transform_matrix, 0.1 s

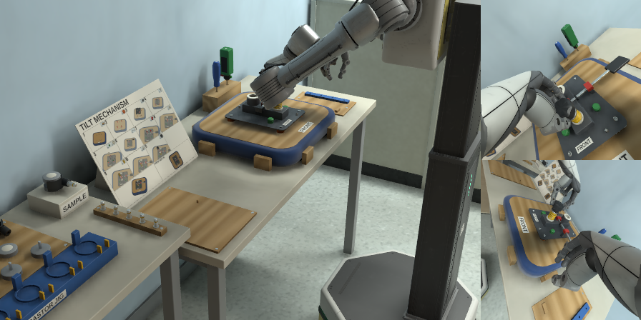R 403 -257 180, 0 1 -100, 76 65 1, 26, tips 15 29 134, 26 72 136, 7 72 135, -11 43 71. L 523 -22 192, 0 1 -100, -99 12 0, 39, tips 14 -22 134, 24 -78 135, 6 -77 135, -11 -44 64. Base. Camera -458 1999 1116, 43 -77 -48, -87 -49 0
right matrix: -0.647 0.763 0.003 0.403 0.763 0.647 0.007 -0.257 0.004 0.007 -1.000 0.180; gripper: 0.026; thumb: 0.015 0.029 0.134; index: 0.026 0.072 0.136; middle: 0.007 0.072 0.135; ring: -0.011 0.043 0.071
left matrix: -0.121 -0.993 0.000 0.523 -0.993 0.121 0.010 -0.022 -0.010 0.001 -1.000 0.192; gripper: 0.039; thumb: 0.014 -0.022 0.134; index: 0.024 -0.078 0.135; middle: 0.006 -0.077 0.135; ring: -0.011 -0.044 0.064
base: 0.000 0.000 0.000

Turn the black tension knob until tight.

right matrix: -0.647 0.763 0.003 0.404 0.763 0.647 0.006 -0.257 0.003 0.006 -1.000 0.180
left matrix: -0.580 -0.815 -0.004 0.524 -0.815 0.580 0.002 -0.022 0.000 0.004 -1.000 0.192; gripper: 0.024; thumb: 0.020 -0.074 0.111; index: 0.022 -0.049 0.126; middle: 0.006 -0.052 0.124; ring: -0.011 -0.045 0.062
